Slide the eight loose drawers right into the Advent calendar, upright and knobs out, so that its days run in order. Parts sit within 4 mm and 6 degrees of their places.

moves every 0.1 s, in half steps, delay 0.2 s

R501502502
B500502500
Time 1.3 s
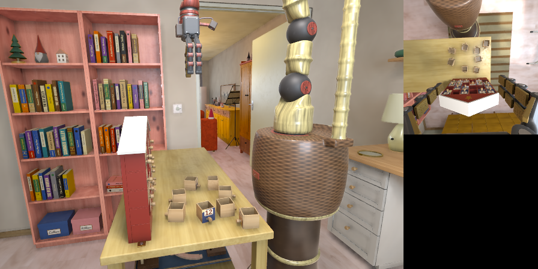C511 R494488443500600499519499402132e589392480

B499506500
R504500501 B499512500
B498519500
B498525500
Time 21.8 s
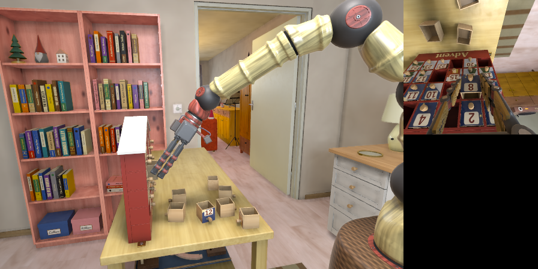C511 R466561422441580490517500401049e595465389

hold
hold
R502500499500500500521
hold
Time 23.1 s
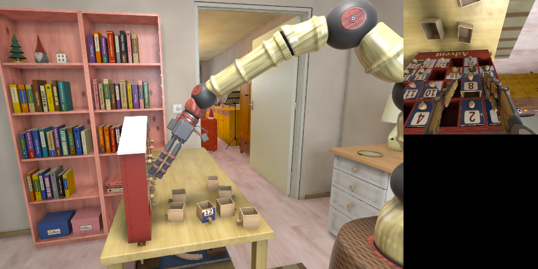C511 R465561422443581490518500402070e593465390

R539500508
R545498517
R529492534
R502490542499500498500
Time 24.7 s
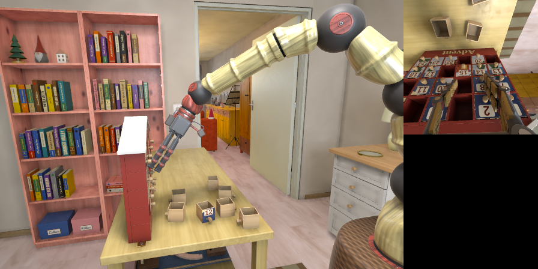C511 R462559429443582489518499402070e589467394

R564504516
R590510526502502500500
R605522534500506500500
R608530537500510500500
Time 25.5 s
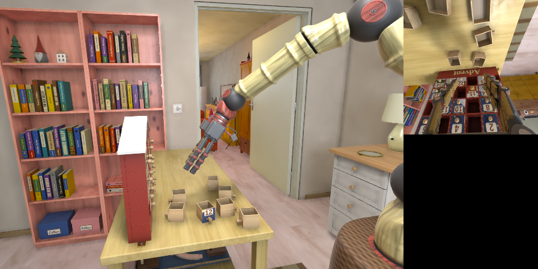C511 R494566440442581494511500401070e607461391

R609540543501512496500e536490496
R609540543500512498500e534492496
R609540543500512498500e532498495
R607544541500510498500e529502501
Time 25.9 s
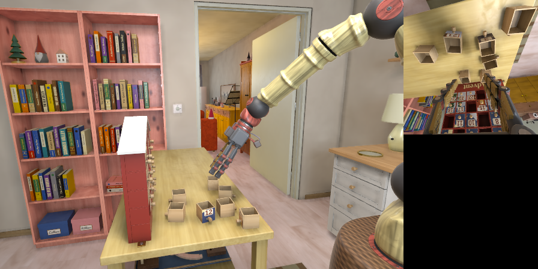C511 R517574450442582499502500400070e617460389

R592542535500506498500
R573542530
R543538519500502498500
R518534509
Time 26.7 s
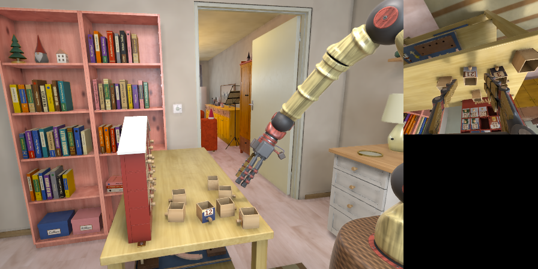C511 R541588461443582503495500400070e622463393

hold
R498508500
R494516501
R487530501500502500500
R484540500500504500500
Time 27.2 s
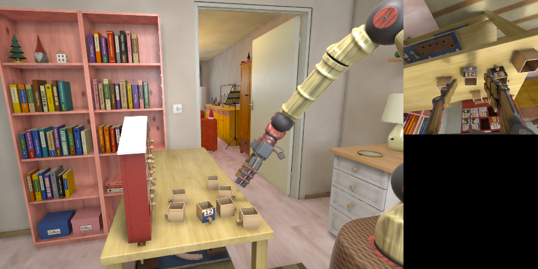C511 R541588461443582503495500400070e622463393

R482546500
R482544500
R485540501
R490534500
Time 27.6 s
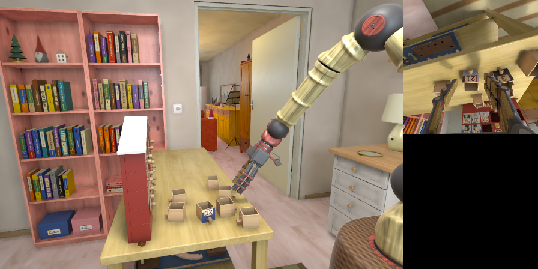C511 R537596461443582504494500400070e618467398

R492520500
R497514497
hold
hold
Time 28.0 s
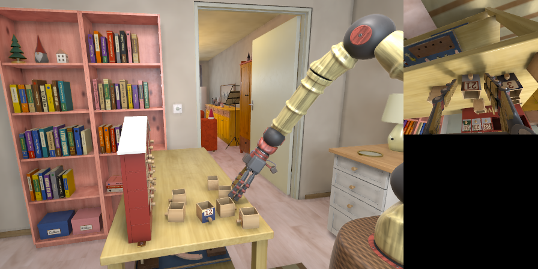C511 R534603462443582504493500400070e614471402

hold
R502500499500502500472
hold
hold
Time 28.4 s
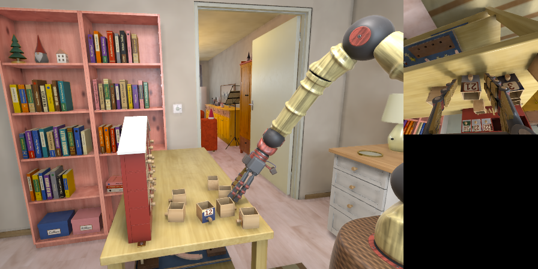C511 R534604461443582504493500400070e614471402

hold
hold
hold
hold
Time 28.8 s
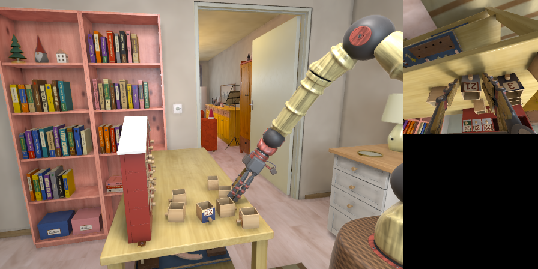C511 R534604461443582504493500400057e614471402

hold
hold
hold
R500494498500500500504
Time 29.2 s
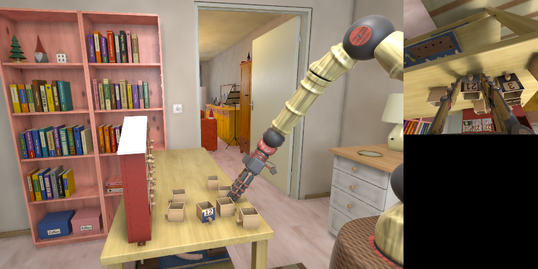C511 R534604461443582504493500400049e614471402

R499480498
R482464489500498502500
R452450476499498504500
R423452463501496506500
R400464453502494511500
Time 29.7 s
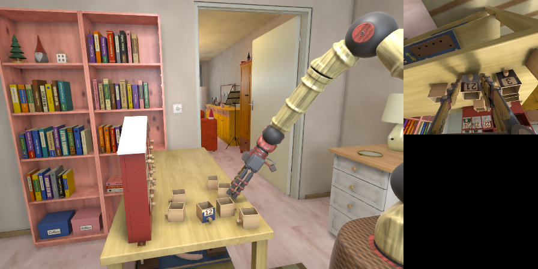C511 R532599461443582504493500400049e615469400

R391476449501492513500
R389480448501492515500
R389480448500492516500e460512494
R391482449499492514500
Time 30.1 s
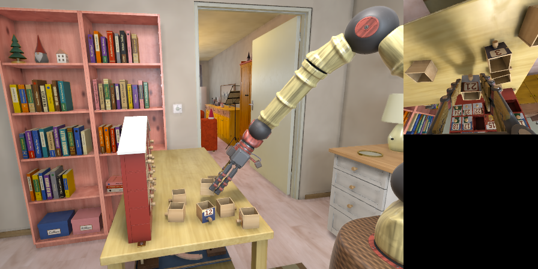C511 R512591451439579502497500400049e610468396

R400486455499494512500
R418494465
R442500476
R464504487
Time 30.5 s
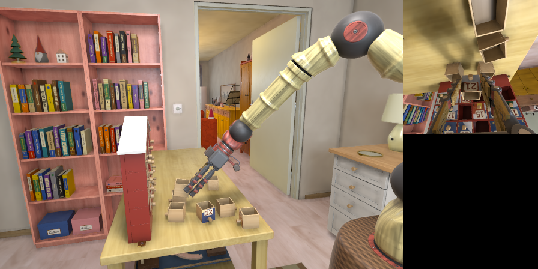C511 R488587441432573499502500400049e601471395

R481506493
R490506498
hold
R500502498
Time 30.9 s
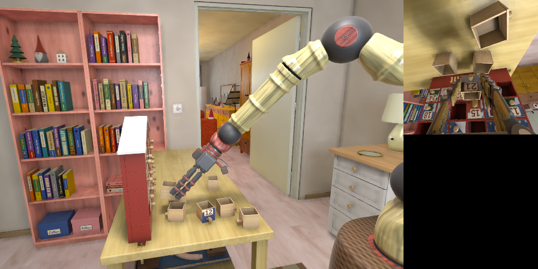C511 R479588437431572498502500400049e596473396

hold
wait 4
R497504497
R489506495
R483508494501498502500
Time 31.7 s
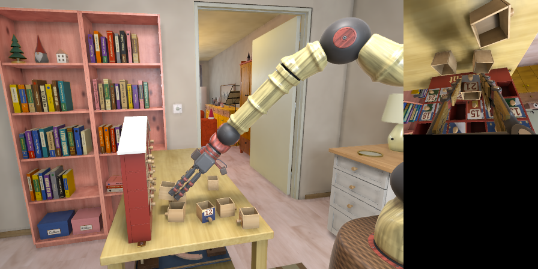C511 R478588437431572498502500400049e595474396

R479508493
R481506493
R483504494
R487502495
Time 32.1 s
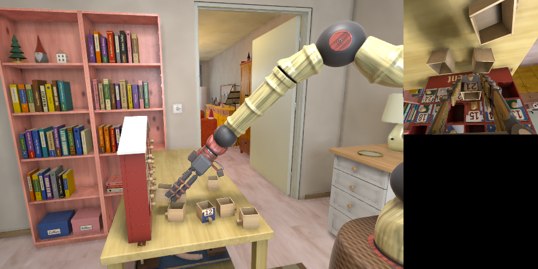C511 R474590436430572498503500400049e592476396

R491502496
R498504493
R500508490
R498502491501496496500
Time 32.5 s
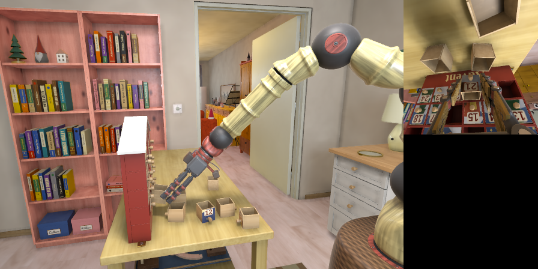C511 R471590436430572498503500400049e590477397

R492498498500490492500
R485494501501486488500
R483494502501484486500
R479492501501486486500
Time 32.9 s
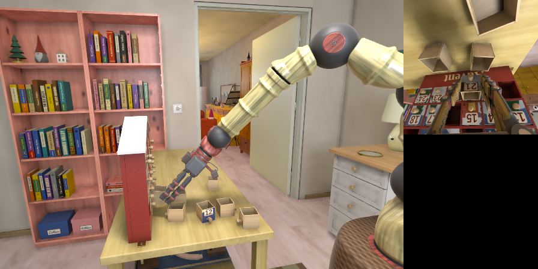C511 R469591435432574496506500400049e588476397

R475492500503488488500
R476494498502492492500
R482496500501494496500
R492498500
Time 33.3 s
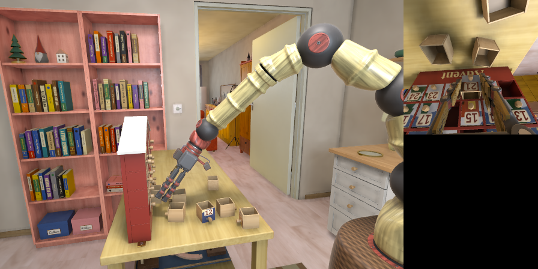C511 R465589436441580490516500401049e581475401

R500498500500500500500
hold
hold
hold
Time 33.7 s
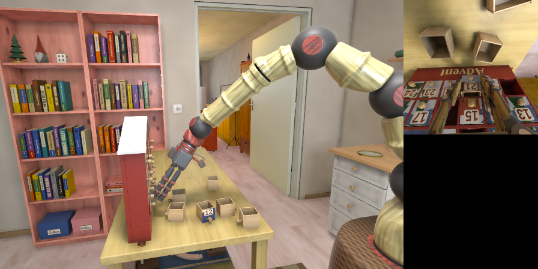C511 R462589436443581489519500402049e579476401

hold
R502500500
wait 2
R504500501500500500521
hold
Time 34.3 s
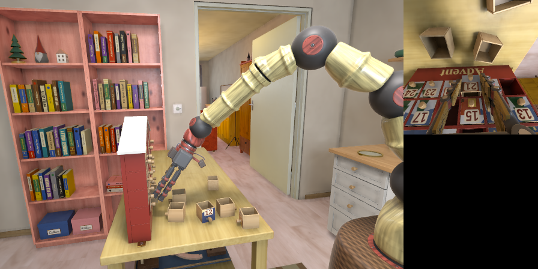C511 R462589436443581489519500402049e579476401

hold
R502500499
hold
R502500499
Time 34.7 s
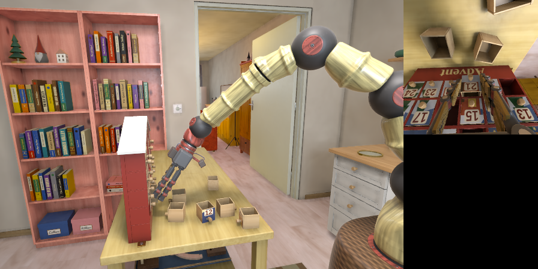C511 R462589436443582489519500402049e579476402

hold
hold
hold
R513500499
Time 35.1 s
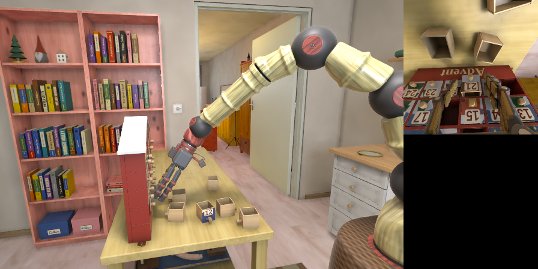C511 R462589436443582489519500402070e579476402

R524500502
R537500509
R543498517
R527496531500502500500
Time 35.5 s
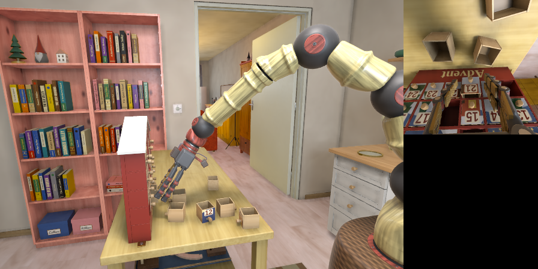C511 R465589437443582489519500402070e580475401

R502492542
R474496531
R458498510500500500500
R460498496
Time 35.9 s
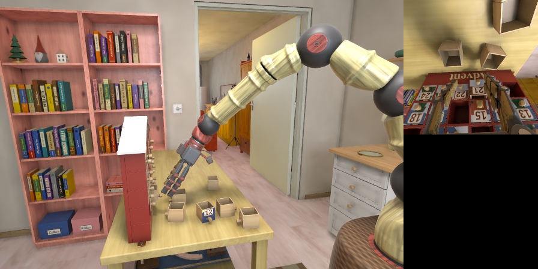C511 R468587444443581490518500402070e583475404

R469498492
R481498493
R489500495
hold
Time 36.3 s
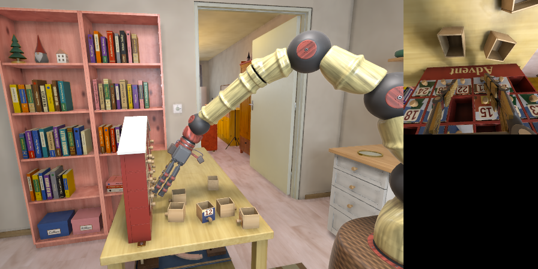C511 R460587444443582489518500402070e578478405

hold
R512498501
R531496510
R558494531502494499500
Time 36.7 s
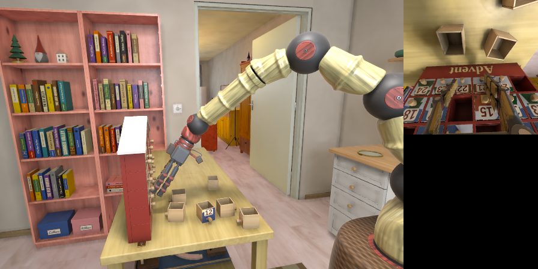C511 R459587444443582489518500402070e577479405

R577490554508482494500
R581490571513464489500
R575496580519448482500
R568498583519438480500
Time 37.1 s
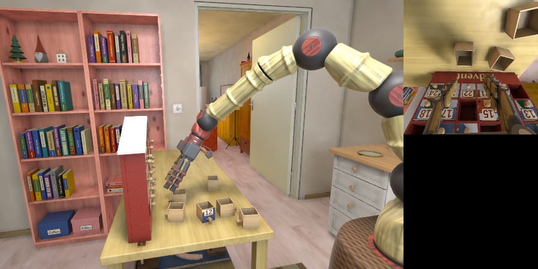C511 R472585452446583488527503404070e582476407

R566498582517434481500
R566496582514432483500
R568496583512430484500
R567496580508430485500
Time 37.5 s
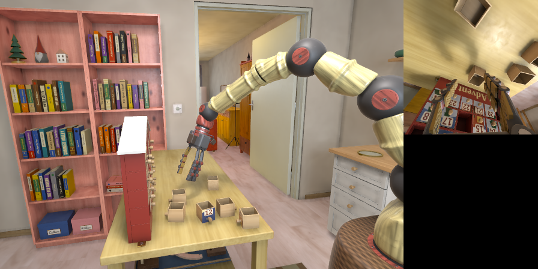C511 R486585469465591478567509427070e582480418

R567496580503430488500
R568496585498432489500
R572496586496438491500
R567502578496456493500
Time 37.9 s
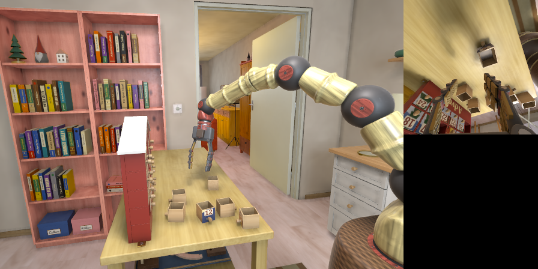C511 R500583487487594470595504470070e579490431

R560508566497474497500
R543516542
R525520516
R510518500
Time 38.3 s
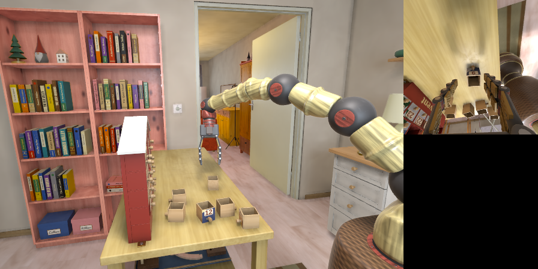C511 R513584503499594465600500498070e577502444

hold
R503504497
hold
hold
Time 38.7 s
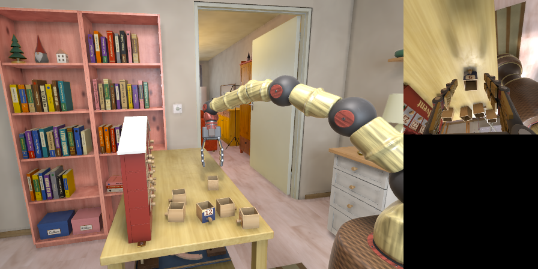C511 R515587504499594465600500498070e578504445

hold
hold
hold
R501500496
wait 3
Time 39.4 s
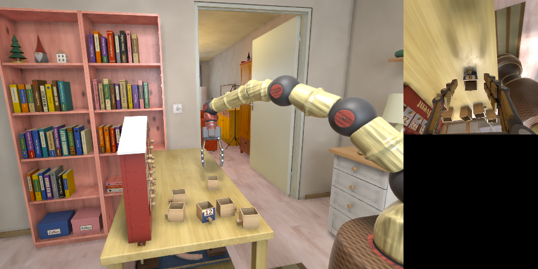C511 R515587504499594465600500498070e578503445

R501508494
R500516490
R499528485502498500500
R498538481
R501544478
